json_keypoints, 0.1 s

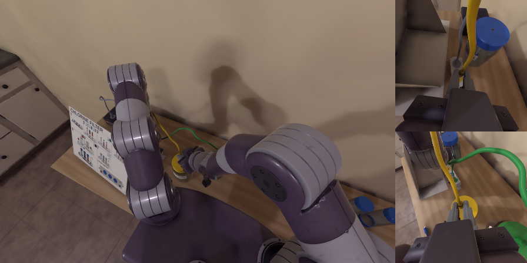R 256 220 227, 24 65 -72, 94 -35 0, 13. L 296 508 117, 19 68 -71, 97 -26 1, 13. Base. Camera 8 34 830, 53 25 -81, 42 -91 0
{"right": {"points": [227.5, 141.5, 313.3, 240.9, 225.6, 227.3, 271.8, 214.2, 227.2]}, "left": {"points": [273.4, 426.4, 201.9, 311.8, 504.0, 117.2, 280.0, 512.6, 117.0]}, "base": [0.0, 0.0, 0.000]}

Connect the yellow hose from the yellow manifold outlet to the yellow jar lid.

{"right": {"points": [227.3, 141.0, 308.2, 246.8, 223.5, 222.8, 265.6, 216.6, 222.7]}, "left": {"points": [273.5, 425.3, 197.5, 306.4, 504.5, 113.0, 287.1, 509.8, 112.8]}}
